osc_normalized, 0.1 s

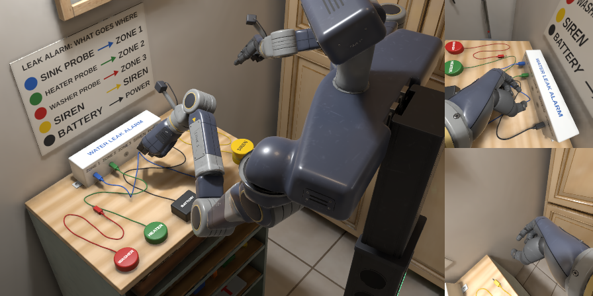R 490 -358 225, 67 18 -72, 26 -97 0, 12, tips 15 27 124, 15 66 125, 6 44 74, -10 40 66, -22 39 60. L 591 -6 103, 64 -29 -71, -14 -95 27, 13, tips 15 -27 124, 15 -67 125, 7 -44 74, -10 -41 66, -22 -40 59. Base. Camera -196 806 1072, 41 -62 -67, -85 -53 -2

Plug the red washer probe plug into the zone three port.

[0.000, 0.000, 0.000, 0.000, 0.000, 0.000, 0.74, 0.000, 0.000, 0.000, 0.000, 0.000, 0.000, 0.000, 0.000, 0.000, 0.000, 0.000, 0.000, 0.000, 0.000, 0.000, -0.028, 0.128, 0.007, 0.047, -0.005, -0.002, 0.74, 0.000, 0.000, 0.000, 0.000, 0.000, 0.000, 0.000, 0.000, 0.000, 0.000, 0.000, 0.000, 0.000, 0.000, 0.000, 0.000, 0.000, 0.000]
